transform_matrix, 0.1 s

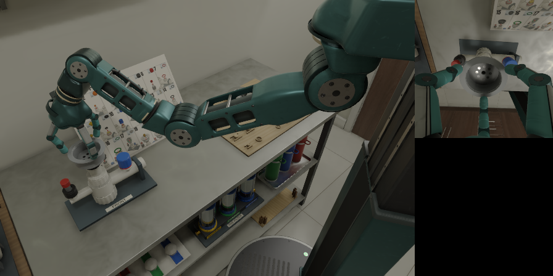R 658 81 240, -1 1 -100, -88 -48 1, 87, tips 0 -54 152, 46 26 152, -42 24 152. Base. Camera 171 530 783, 21 -70 -68, -96 -27 -2
matrix: 0.476 -0.879 -0.013 0.658 -0.879 -0.476 0.009 0.081 -0.014 0.007 -1.000 0.240; gripper: 0.087; thumb: 0.000 -0.054 0.152; index: 0.046 0.026 0.152; middle: -0.042 0.024 0.152
base: 0.000 0.000 0.000

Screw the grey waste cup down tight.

matrix: 0.530 -0.848 -0.001 0.658 -0.848 -0.530 0.002 0.083 -0.002 0.000 -1.000 0.241; gripper: 0.096; thumb: 0.000 -0.054 0.153; index: 0.046 0.027 0.152; middle: -0.054 0.031 0.154
